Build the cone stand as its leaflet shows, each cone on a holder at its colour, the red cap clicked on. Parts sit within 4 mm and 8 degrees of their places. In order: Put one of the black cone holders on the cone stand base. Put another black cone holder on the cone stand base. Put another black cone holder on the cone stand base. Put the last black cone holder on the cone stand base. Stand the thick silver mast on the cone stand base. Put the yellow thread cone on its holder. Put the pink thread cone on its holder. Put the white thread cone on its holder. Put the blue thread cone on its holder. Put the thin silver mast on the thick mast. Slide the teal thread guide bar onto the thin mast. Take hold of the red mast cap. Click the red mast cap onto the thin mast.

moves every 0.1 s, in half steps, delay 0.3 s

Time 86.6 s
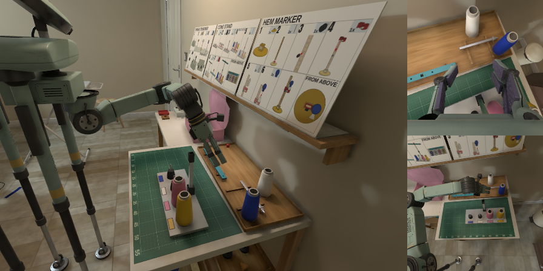C526 R521596408552585491494493400071e454560495

R565538496505506490500
R543524495502502493500
R523512496
R510506496500500497500
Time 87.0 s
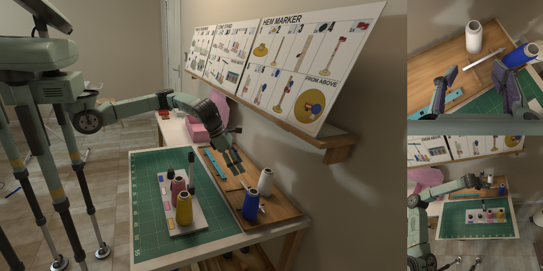C526 R540606411557581487480498402071e456568494

R504502499
R502500499
hold
hold
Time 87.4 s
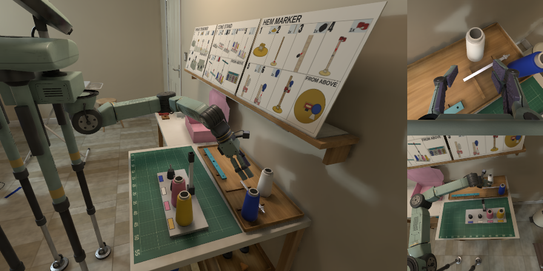C526 R547610410560579487479500402071e458570492

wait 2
R517508496
R537516491
R553524488
R558524487
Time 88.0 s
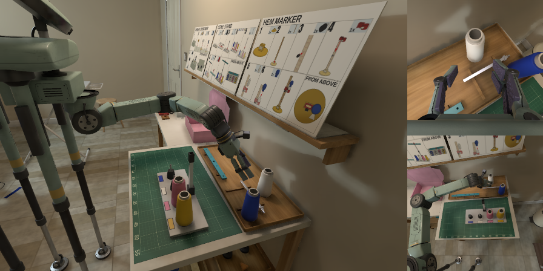C526 R547610410560579487479500402071e458570491

R553524488
R546520489
R539516493
R532512494
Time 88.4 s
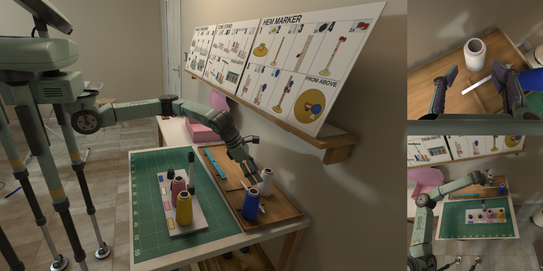C526 R557614408560579487479500402071e462573485

R517508496
hold
hold
R498498501500500500460
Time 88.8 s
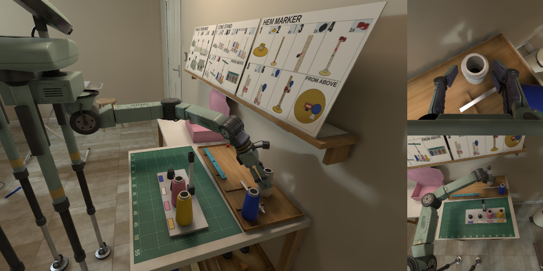C526 R565618406560579487479500402071e465575478

R501500502500500500460
R501500502500500500460
R500500500500500500460
R499500498500500500460
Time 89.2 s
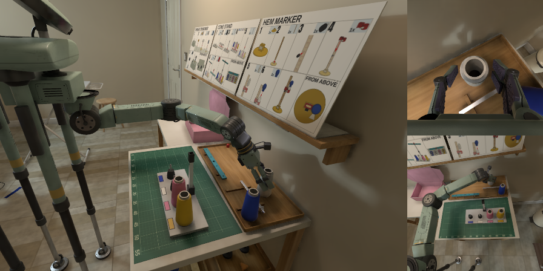C526 R566618406560579487479500402071e465575477

R500500500500500500460
R500500500500500500490
R500500500500500500490
R500500500502500499490
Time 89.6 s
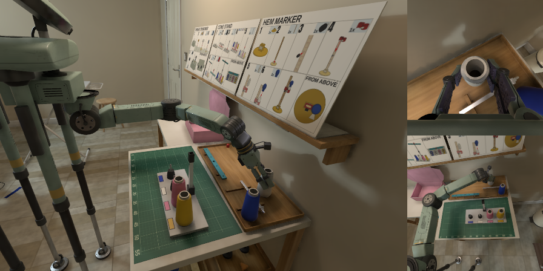C526 R566618406560579487479500402049e465575477

hold
R500500500500500500500
hold
hold
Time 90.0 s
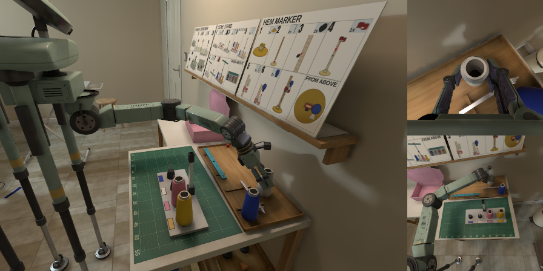C526 R566618406560579487479500402048e465575477

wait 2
R500484500
R497470500
R483464504500508497500
R464468507499518493500
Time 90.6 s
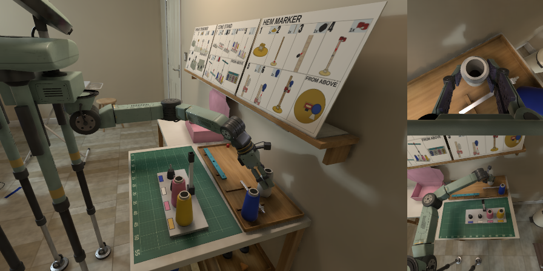C526 R566618406560579487479500402048e465575477

R439468516501530489500
R419466520501538486500
R408464522502544487500
R402466521502548490500
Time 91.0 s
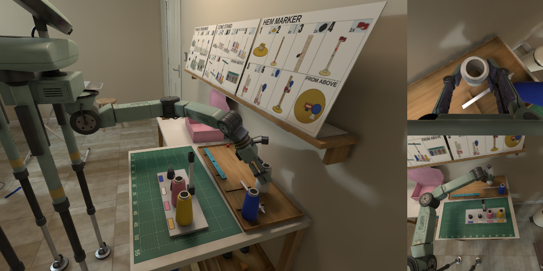C526 R562612407561578484473501404048e463573482

R401472520503548495500
R397476518504550499500
R395482520505550506500
R392486519506550510500
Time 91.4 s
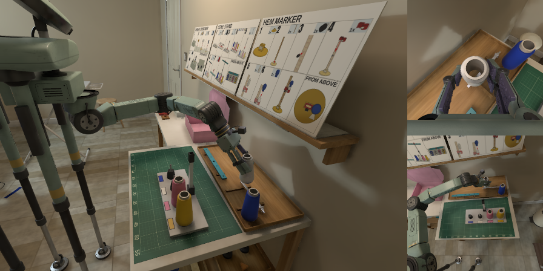C526 R544605411561572467446506416048e451573502

R393486517509550511500
R390484513511550509500
R390484505509548511500
R394484494508544512500
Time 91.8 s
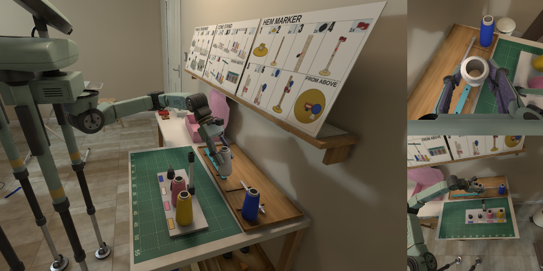C526 R522601415545574451421508439048e439575514

R395486477505542512500
R398488464499538511500
R412494457495530510500e510522494
R429500458494524505500
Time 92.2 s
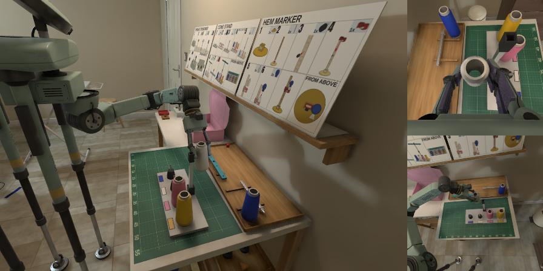C526 R500597416522580445405505469048e433575519

R453504467496516501500
R473504478497508500500
R488502489
R493500495
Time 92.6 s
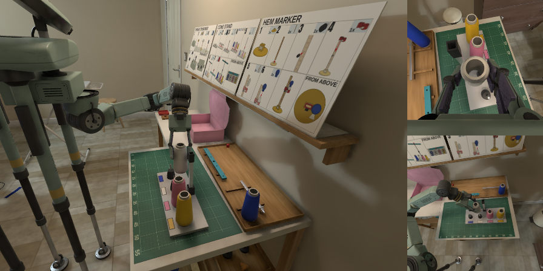C526 R481596409505580440400500491048e434578518

R499500498500502500500
hold
R500500500
hold
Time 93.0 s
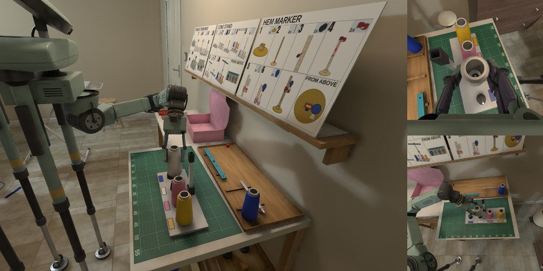C526 R478597406503579439400500494048e435579518

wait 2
R499506498
R496516498
R496534498
R497550500
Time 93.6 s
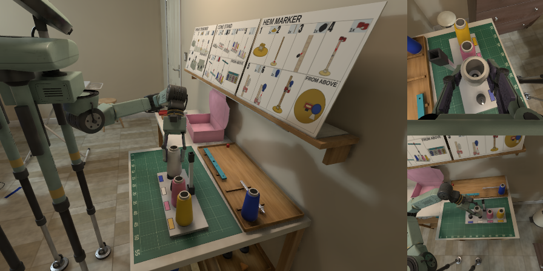C526 R477597406503579439400500495048e435579517

R500552500
R501552502
R501544502
R500538500
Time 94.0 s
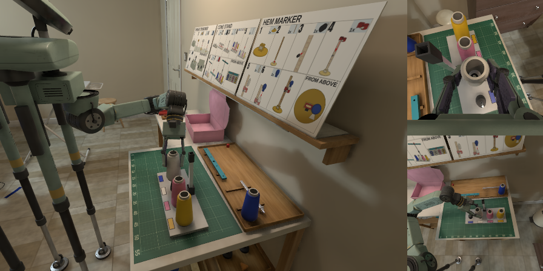C526 R477603405503579439400500495048e434583518

R500530500
R498520501
R498510501
hold
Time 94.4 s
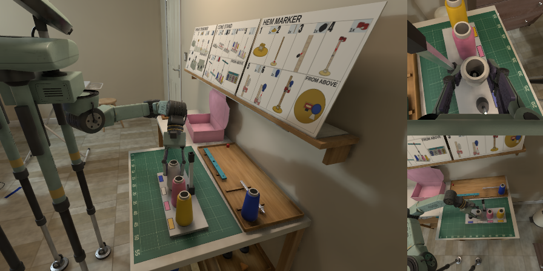C526 R477613405503579439400500495048e433588519

R500500500
hold
R500500500500500500514
hold
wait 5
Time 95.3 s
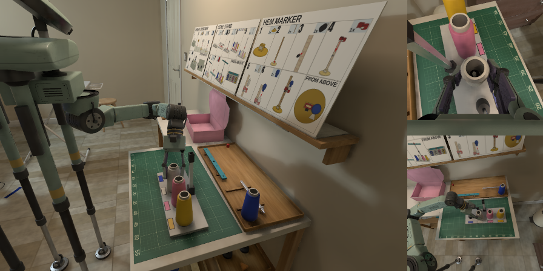C526 R477616405503579439400500495048e432590519

hold
hold
hold
hold
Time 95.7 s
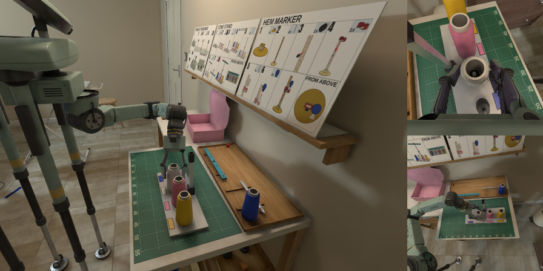C526 R477616405503579439400500495062e432590519

hold
R500492516
R499484533
R498474552
R500470558499500498500
R520470557492498497500
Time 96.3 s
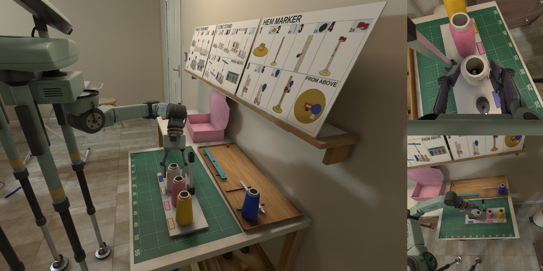C526 R477615407503579439400500495062e431590519

R545472546485496495509
R573478529479492494500
R594484514478488493500
R604494495482482497500
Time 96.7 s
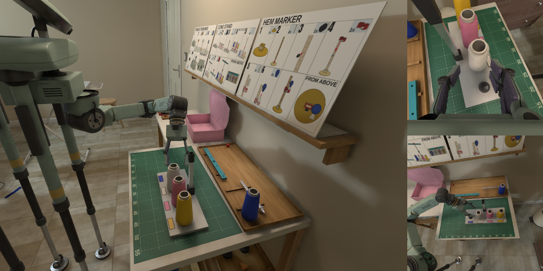C526 R479609419505577436400502494063e423590524

R602502480489478502500
R603508466494476505500
R599512459497476505500
R596516451497480505500
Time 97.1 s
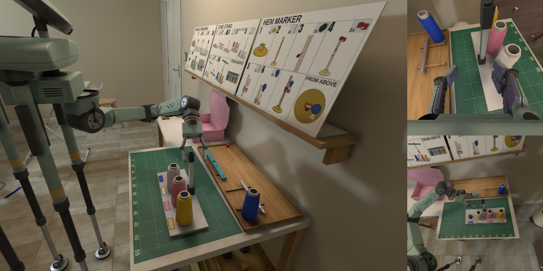C526 R498606420514567427401503484071e425596522

R590518448497486503500
R589518438
R584514435499496496500
R571504436
